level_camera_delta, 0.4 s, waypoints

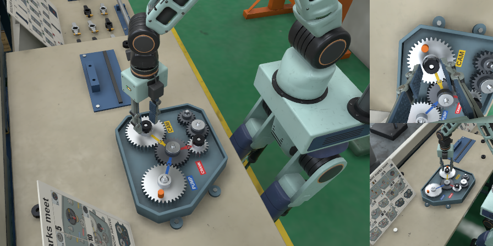R -54 732 635, 0 100 1, 72 -1 69, 41. Base. Camera 828, 5 75 65, 100 -7 0

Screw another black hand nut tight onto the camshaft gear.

R500502500500446500500 B500500500
